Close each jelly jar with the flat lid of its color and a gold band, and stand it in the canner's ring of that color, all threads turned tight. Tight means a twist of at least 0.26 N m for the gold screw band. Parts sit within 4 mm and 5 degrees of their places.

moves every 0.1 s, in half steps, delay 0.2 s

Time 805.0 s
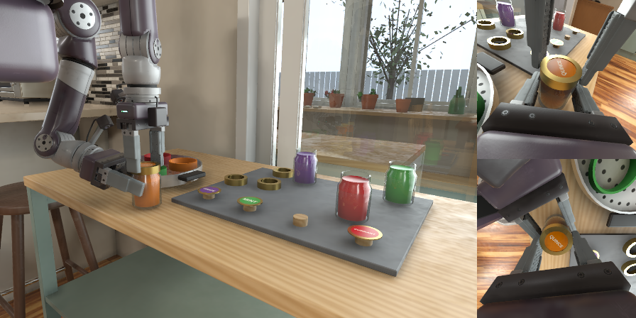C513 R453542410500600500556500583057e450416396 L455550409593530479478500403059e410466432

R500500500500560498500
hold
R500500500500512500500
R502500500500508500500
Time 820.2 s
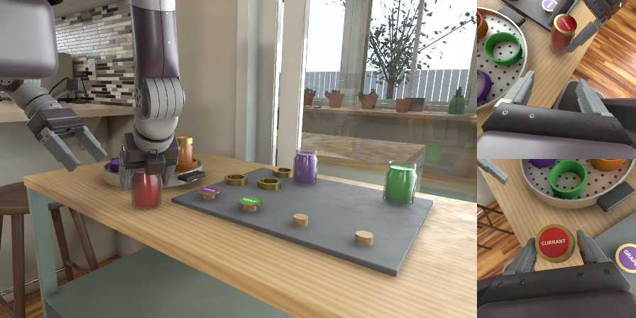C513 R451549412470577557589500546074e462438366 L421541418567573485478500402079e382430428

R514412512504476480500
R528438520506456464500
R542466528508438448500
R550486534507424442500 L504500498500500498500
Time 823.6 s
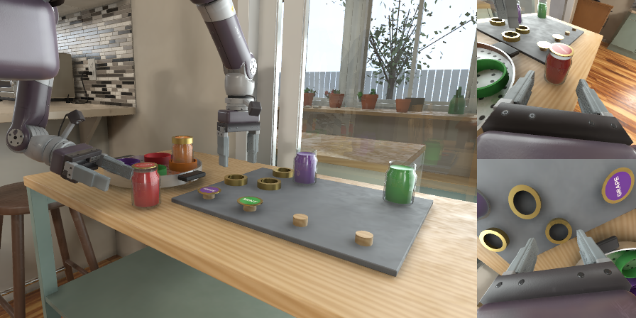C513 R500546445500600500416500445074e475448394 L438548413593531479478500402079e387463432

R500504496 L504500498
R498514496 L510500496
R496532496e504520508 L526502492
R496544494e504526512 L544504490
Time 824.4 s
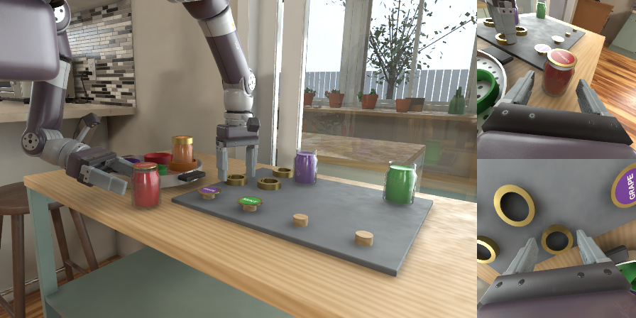C513 R500556444500600499416500445074e476453396 L449550411593531479478500402079e396463428

R498498498500500500460 L516500494
R498498498500500500460 L504500498
R498498498500500500490
R500498498500500500490 L498498500500500500460
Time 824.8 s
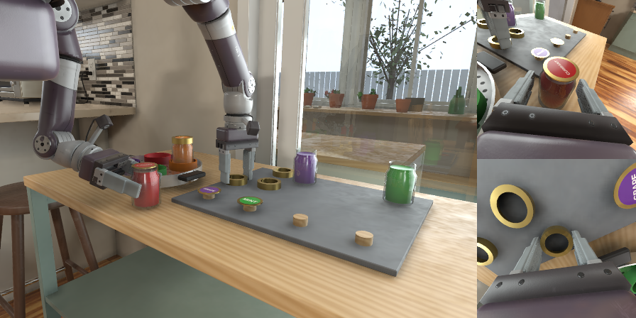C513 R500557444500600500416500445058e476455396 L455550409593531479478500402079e402464424

R500498498500500500490 L498498498500500500460
L500498498500500500460
L500500498500500500490
L500500498500500500490
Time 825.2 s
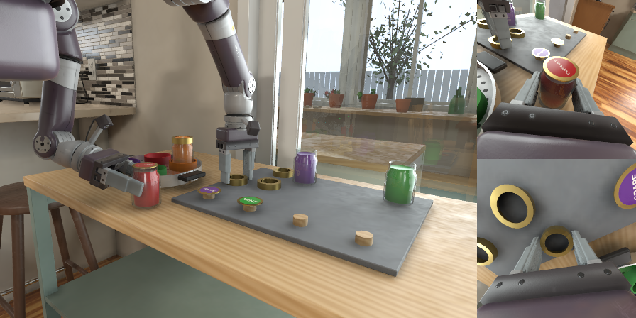C513 R500557444500600500416500445058e476455396 L455550409593531479478500402059e402464424

L500500498500500500490
R498496498500498500500
R494488496500494500500
R486476490500484500500
R468448476500456500500
R448420460500430500500
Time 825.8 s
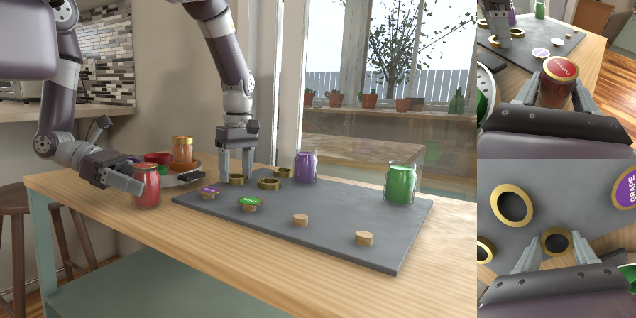C513 R499556443500600500418500442058e476454396 L455550409593531479478500402059e402464424

R432400451500410500500
R421398443498398500500
R419416441498392502500
R419442439498390502500
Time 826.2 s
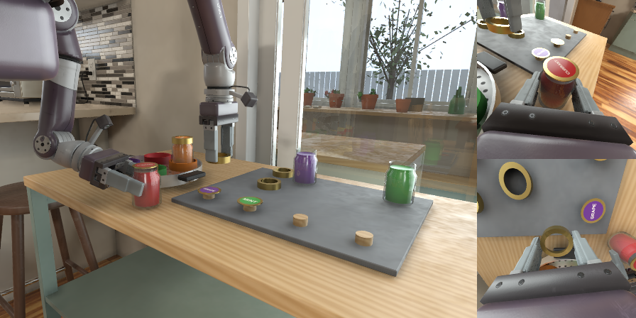C513 R487539435501600501460502408058e470432393 L455550409593531479478500402059e402464423

R419470439498390502500
R419488441498392500500
R419498441498392500500
R421504443498394502500
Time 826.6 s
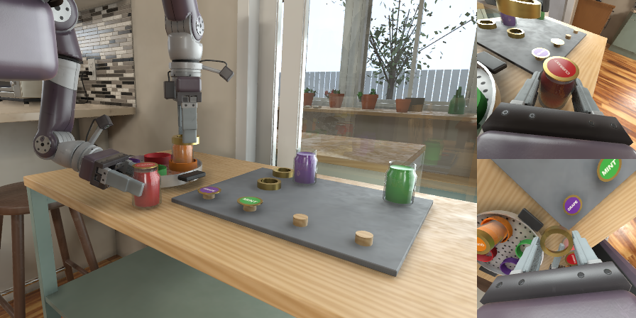C513 R470528423501600501538501408058e460414386 L455550409593531479478500402059e402464424

R434518451498410502500
R450530462498432502500
R472528478500460502500
R488516490500482500500
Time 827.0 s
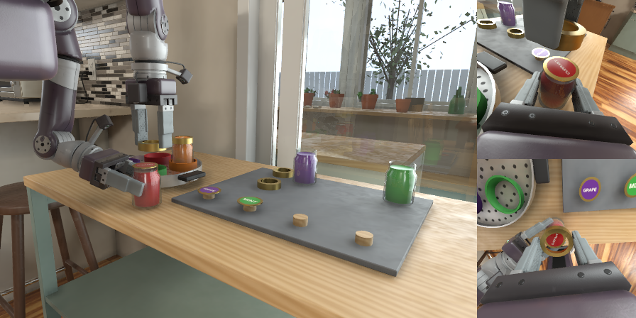C513 R455531412501600500589499454058e451410383 L455550409593531479478500402059e402464424

hold
hold
hold
hold
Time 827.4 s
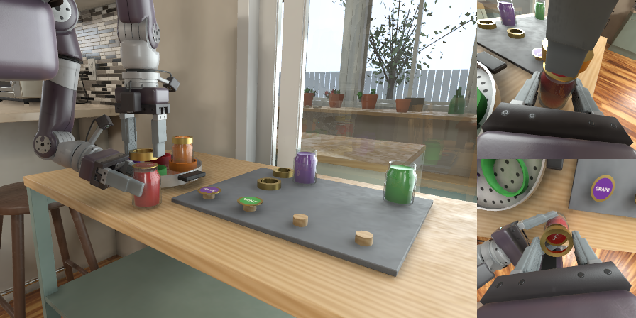C513 R452534410500600500594499466058e448413385 L455550409593531479478500402059e402464424

hold
R500500498
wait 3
R500504500
R500510500
R500520500
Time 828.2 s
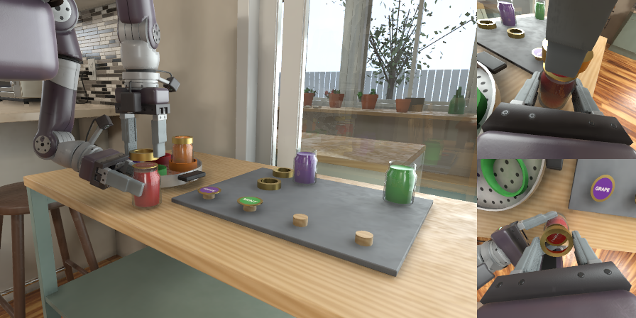C513 R452535410500600500594499466058e448413385 L455550409593531479478500402059e402464424

R498526500
R498524500
R500518500502504500500
R500510498502528500500
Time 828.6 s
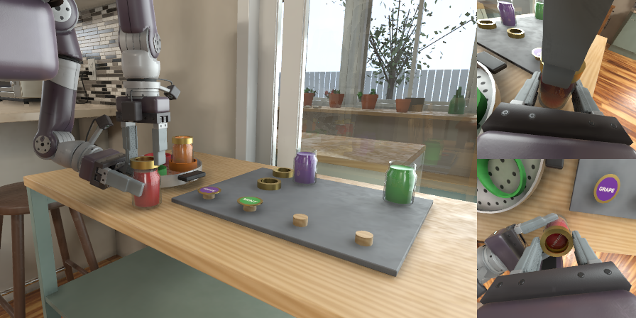C513 R452539411500600499594499466058e449416387 L455550409593531479478500402059e402464424

R500508498500560500500
R500508498500590500500
R500508498500610500500
R498508498500618500500
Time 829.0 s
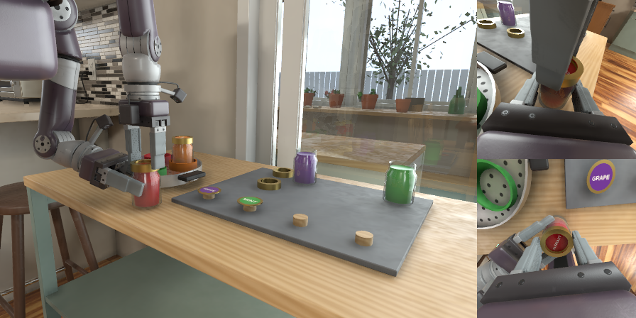C513 R452540411500600500580500440058e449418388 L455550409593531479478500402059e402464424

R498508498500622498500
R498506500500622498500
R498506500500620500500
R498506500502620500500
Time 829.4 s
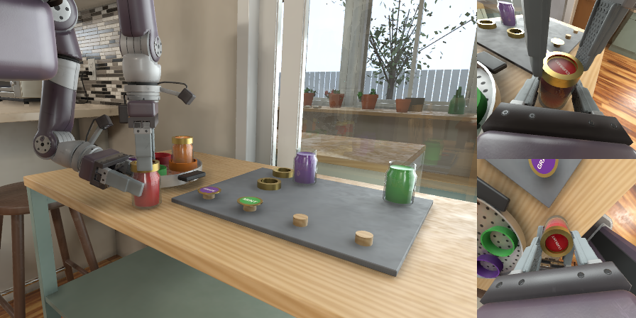C513 R453540410501600500506500400058e449418388 L455550409593531479478500402059e402464424

R498506500502622500500
R496506502500622500500
R498506502500622500500
R498506502500620500500
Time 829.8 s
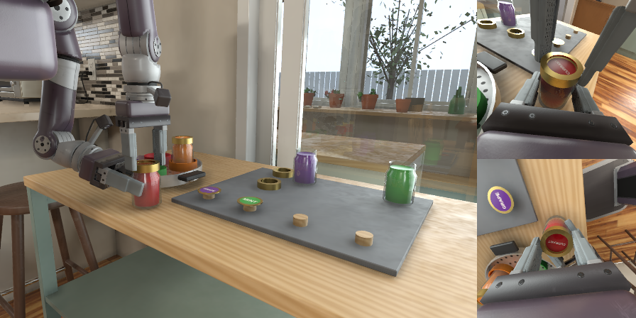C513 R452541410500600500427500432058e449418387 L455550409593531479478500402059e402464424

R498506502502622500500
R498506504500622498500 L498500498
R498504504500620500500
R500504504502622500500
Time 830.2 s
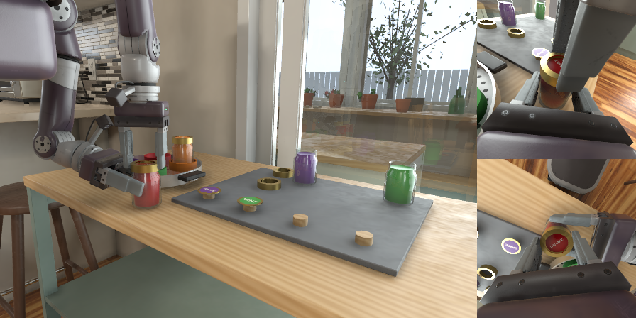C513 R452541410500600500401500514058e449418387 L455550409593531479478500402059e402464424

R500504504502622498500
R500504504500622498500
R502504504500622498500
R502504502502622498500
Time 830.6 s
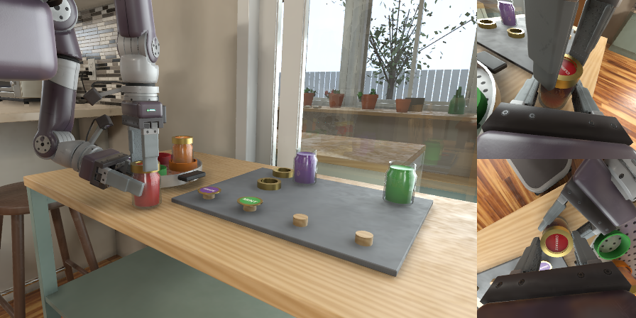C513 R451541410500600500448500585058e449418388 L455550409593531479478500402059e402464424

R502504502502622498500
R504502502500620498500
R504502502500620500500
R504502500500622500500
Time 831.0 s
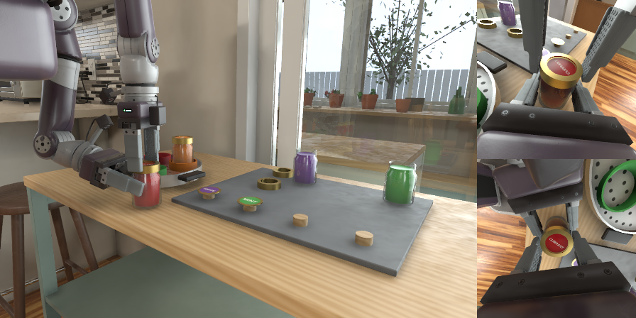C513 R451541411500600500534500594058e449418388 L455550409593531479478500402059e402464424

R502502500500618498500
R502502498500600498500
R502502498500578500500
R502500498500546500500
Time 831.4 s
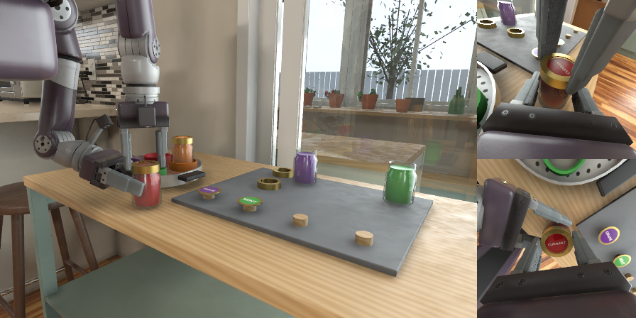C513 R452541411501600500593499536058e449418388 L455550409593531479478500402059e402464424

hold
R500500498
hold
R500500498498502500510
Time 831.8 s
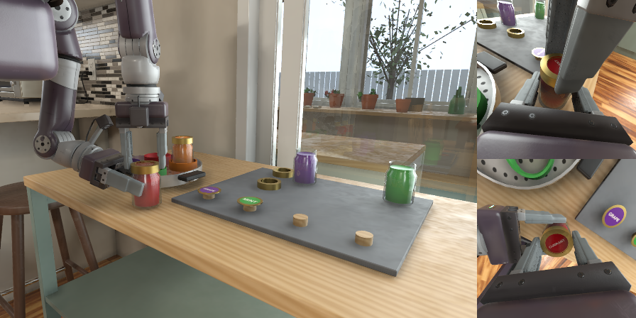C513 R452541411500600500600500510058e449418388 L455550409593531479478500402059e402464424

hold
R500500500500500500500
hold
R500498498500494500500
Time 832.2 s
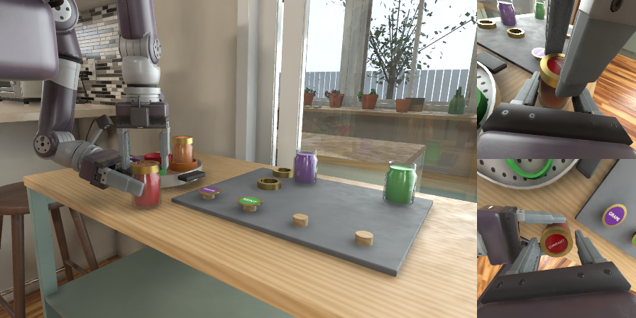C513 R452541411500600500600500509068e449419388 L455550409593531479478500402059e402464424

R500496496500462500500
R500492494500426500500
R500494496500400500500
R500498498500388502500
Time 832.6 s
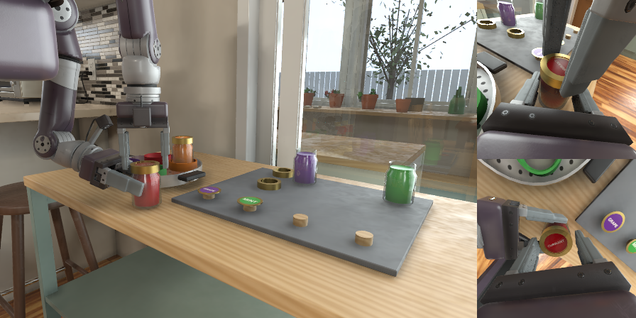C513 R452541411500600500593500536068e449418388 L455550409593531479478500402059e402464424

R500500498500382502500
R500498498500380500500
R498498498500380500500
R498498498500380502500
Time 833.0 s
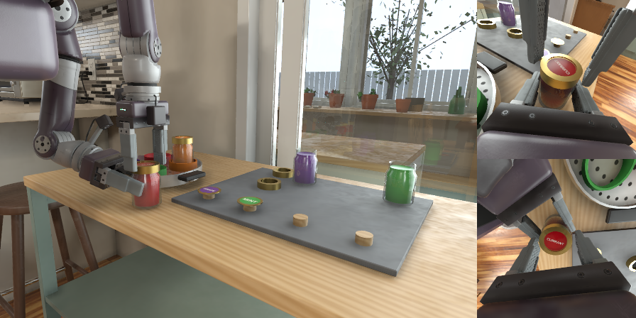C513 R452541410500600500544500590068e449418388 L455550409593531479478500402059e402464424

R500498498500380502500
R500500498500382500500
R500500500500380500500
R498500500500382500500
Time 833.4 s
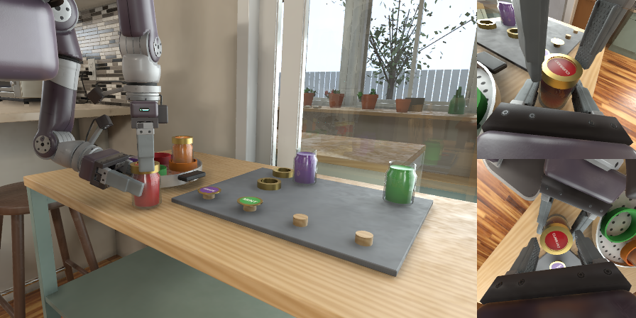C513 R452541410500600500458500591068e449418388 L455550409593531479478500402059e402464424

R498500498500392500500
R500502498500408500460
R500502498500446500460
R500500498500480500460
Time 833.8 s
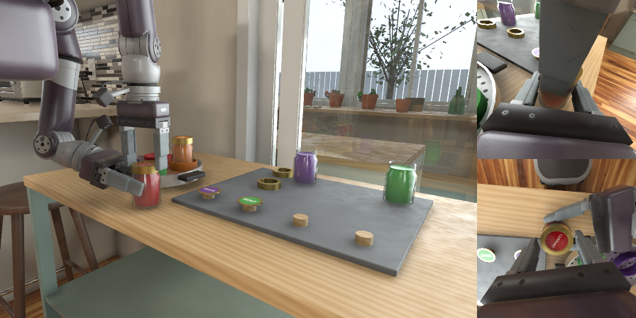C513 R452541410500600500405500531067e449418388 L455550409593531479478500402059e402464424

R500502498500496500490
R500500498500500500490
R500500498500502500490
R500502498500506500500
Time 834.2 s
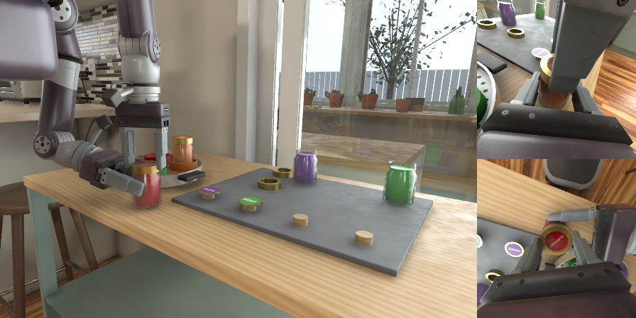C513 R452541411500600500401500515057e449418388 L455550409593531479478500402059e402464423

R500502498500524500500
R500502498500550500500
R500502498500584500500
R500502498500608500500
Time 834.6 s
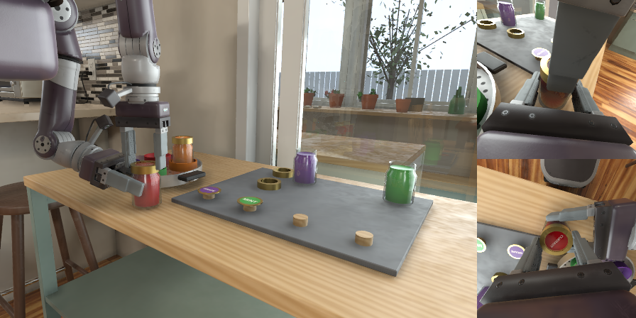C513 R452541411500600500404500526057e449418388 L455550409593531479478500402059e402464424

R500502498500620500500
R500502498500622500500
R500502498500622500500
R500502498500622500500
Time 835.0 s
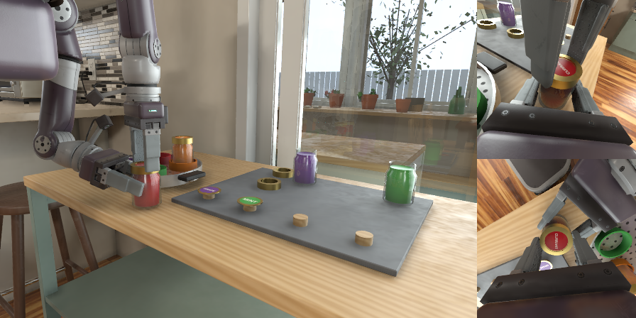C513 R452541410500600500450500587057e449418388 L455550409593531479478500402059e402464424

R498502500500622498500
R498502500500622498500
R500500500500622500500
R500500500500618500500
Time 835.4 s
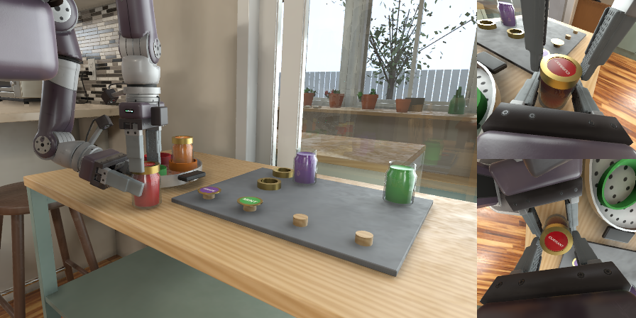C513 R452541410501600500535500594057e449418388 L455550409593530479478500402059e402464424

R500500500500598500500
R500500502502574498500
R500500502502544498500
hold
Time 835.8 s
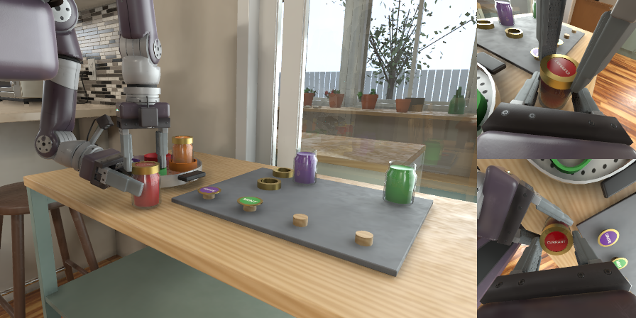C513 R452541410500600499589501546059e449418388 L455550409592531477476500403059e402464424

R502498500500510500500
hold
hold
R502498500502506500510
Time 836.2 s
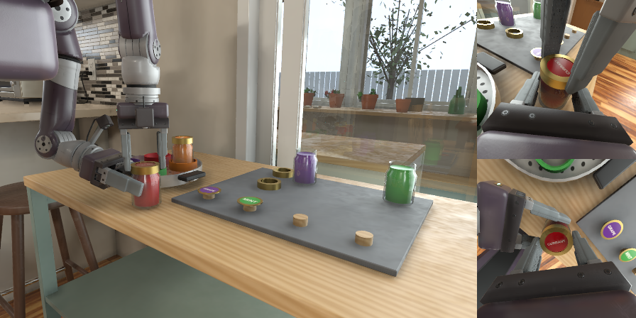C513 R452542410500600500594500535058e449418388 L455550409592531478476500403059e402464424

hold
hold
hold
hold
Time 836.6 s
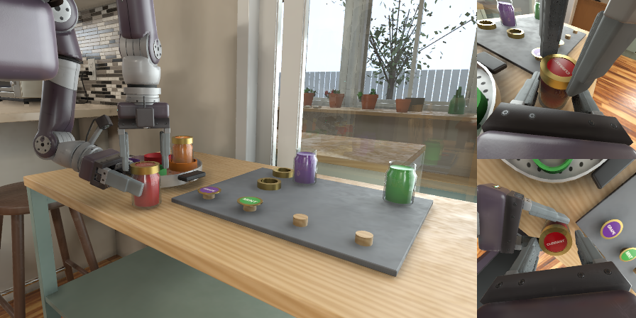C513 R452541410500600500594500534068e449418388 L455550409593531479478500402059e402464424

R498490498
R502476498
R520450496508504504500
R542432494518510508500
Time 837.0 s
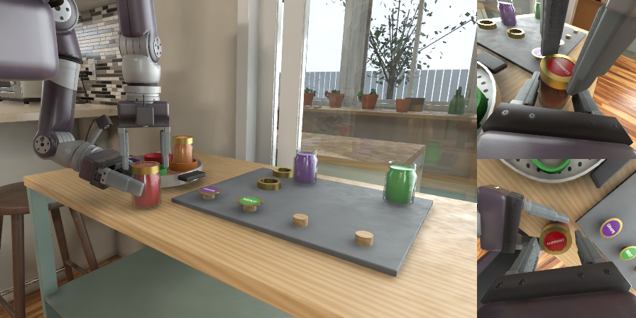C513 R452540410500600500594500533068e449418388 L455550409593531479478500402059e402464424

R572438487528518512500
R596454483536524514500 L500498498
R608476481544528512500 L500490498
R612494481548530508503 L500480498
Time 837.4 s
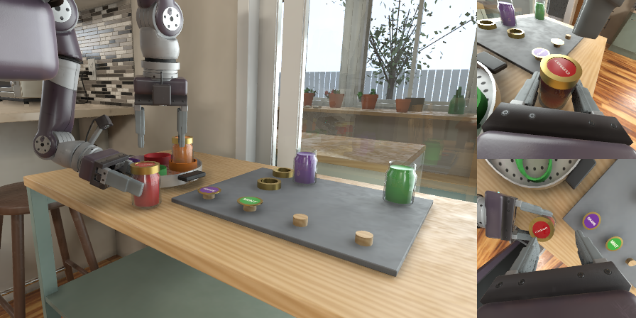C513 R464528409494598516597502524068e456408375 L455550409593531479478500402059e402464424

R608516483546528504500e533562426 L500460500
R604534485544526502500e562558473 L498440500
R602550485542526496500e576566489 L500440502
R598560485538526492500 L502452502
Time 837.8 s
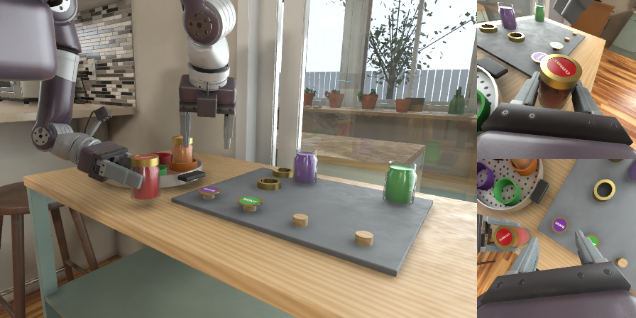C513 R487528405494587550600504505068e463418351 L455544409593531480478500402059e402460424

R578552485530520492500e562574489 L502466498
R544532488518512494500
R516514494508506496500 L498494498
R502504500
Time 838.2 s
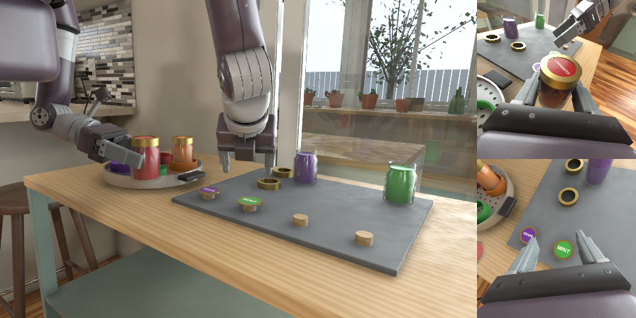C513 R507539402507572570599501490071e478433348 L455536409593531479478500402059e402450423

hold
hold
hold
hold
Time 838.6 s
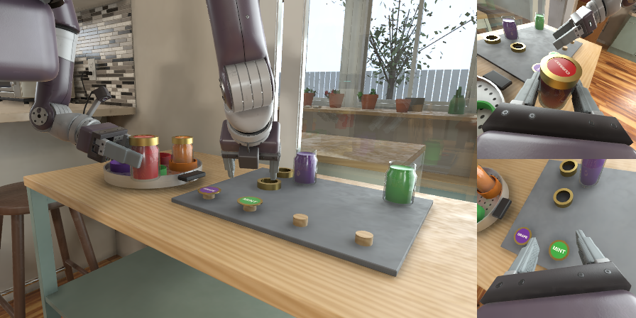C513 R508540402509570571599500488071e480436348 L455536409593531479478500402059e402450423

hold
R496498500
hold
R496498500
hold
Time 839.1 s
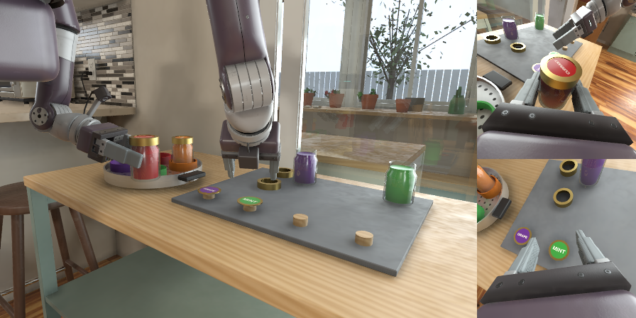C513 R508540402509570571599500488071e480436348 L455536409593531479478500402059e402450423

hold
R498506498e508504504 L496488506502498500500
R496516498e514512508 L496474516502492498500
R496532498e516528510 L496448538506480498500
R496546498 L493426558510468498500
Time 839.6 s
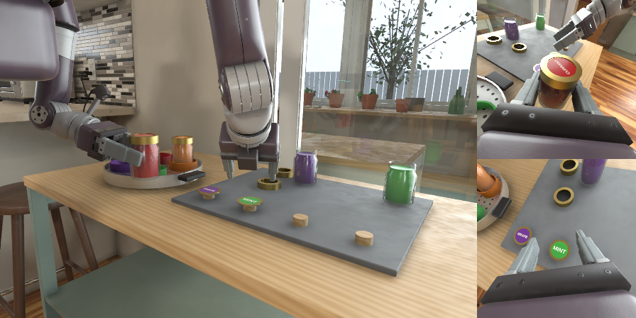C513 R507541402508570571599500488071e481436348 L455534410593531481480501402059e402449423

R498544498 L491420574516460500500
R498532498 L489430582518458500500
R498516498 L489454586518456502500e492458476
R498504500500502500477 L487478586516454502500
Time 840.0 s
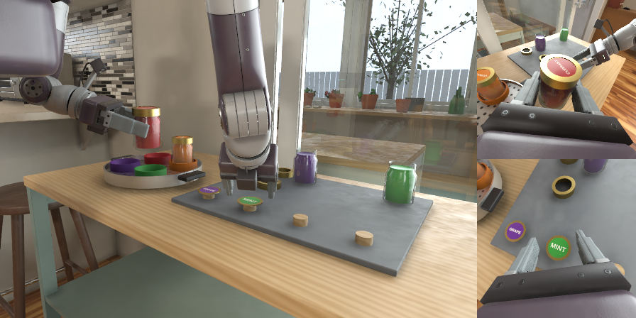C513 R507551402508570571599500488071e484444350 L453520424595532506504509400059e399435422

L485492586512452502500
L485496586508450502500
R498498498 L483496584504448502500
Re530494514 L481496584500448500500
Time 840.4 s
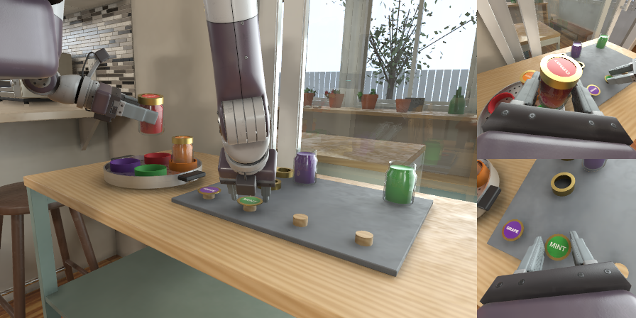C513 R507552402509570571599500487050e484446350 L451516442586531540536519409059e399430418

Re528492516 L481498584498446498500e512500494
R500498500 L481500582496444496500e526504486
R508490500 L479506580492442490500e530512492
R522478500500504498500 L479518578492442486500e530528498
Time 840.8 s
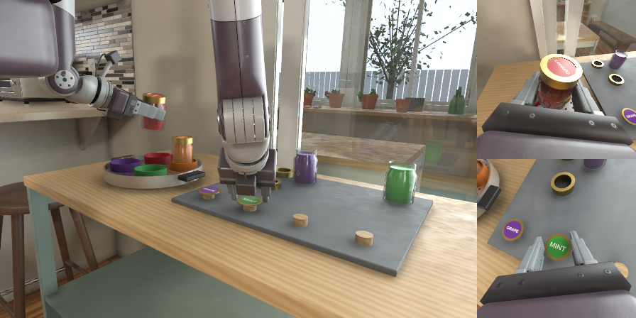C513 R507552402509570571599500487050e486445351 L447516461565531569567518428059e403430415

R554448502500512500500 L479540578494442484500
R588422503500520500500 L477562572494444484500
R612410503500524500500 L480566556496454486500
R624414503500526500500 L486558540496468490500
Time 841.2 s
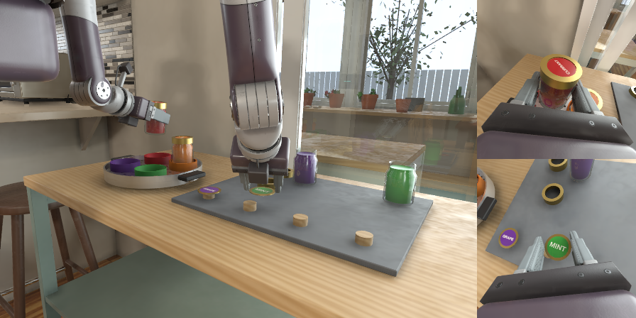C513 R516544402513570570598500481050e488440351 L443523478535530589592506462059e409437415

R628436501500526498500 L492534520498482496500
R628464501500528498500 L494512506500492498500
R626486501500528498500
R626494501500528498500
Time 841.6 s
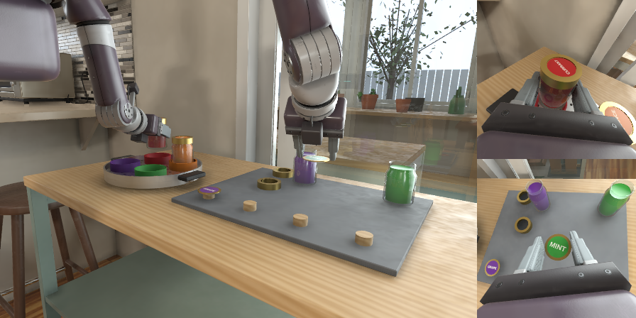C513 R542529402526570566593500464050e493430349 L441533486518531593598500481059e413450417

R622498501500526498500
R614498501500526498500
R586498499500520498500
R554496500500514498500
